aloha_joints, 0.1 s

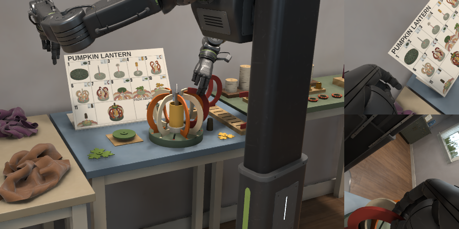R joints 71 48 -117 120 93 -32 -84, 285 -73 984, 19 22 -96, -71 70 2, 2, tips 13 31 104, 20 46 105, 5 45 105, -9 36 47, -18 35 43. L joints 43 57 -40 85 79 -60 -21, 574 334 1111, 0 0 -100, -82 57 0, 45, tips 13 0 104, 13 -79 105, 6 -37 62, -8 -34 55, -18 -32 50. Torso joints 930. Base. Camera -823 1020 1472, 71 -61 -35, -65 -76 1
[0.756, 0.995, -0.704, 1.492, 1.372, -1.052, -0.368, 0.56, 0.013, 0.000, 0.104, 0.013, -0.079, 0.105, 0.006, -0.037, 0.062, -0.008, -0.034, 0.055, -0.018, -0.032, 0.050, 1.233, 0.833, -2.049, 2.096, 1.619, -0.559, -1.465, 0.02, 0.013, 0.031, 0.104, 0.020, 0.046, 0.105, 0.005, 0.045, 0.105, -0.009, 0.036, 0.047, -0.018, 0.035, 0.043, 0.930, 0.000, 0.000, 0.000]

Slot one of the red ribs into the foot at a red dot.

[0.756, 0.995, -0.704, 1.491, 1.372, -1.052, -0.368, 0.57, 0.013, 0.000, 0.104, 0.013, -0.079, 0.105, 0.006, -0.037, 0.063, -0.008, -0.034, 0.055, -0.017, -0.032, 0.049, 1.221, 0.835, -2.054, 2.089, 1.613, -0.552, -1.474, 0.00, 0.015, 0.043, 0.100, 0.020, 0.042, 0.104, 0.005, 0.040, 0.103, -0.009, 0.036, 0.047, -0.018, 0.035, 0.042, 0.930, 0.000, 0.000, 0.000]
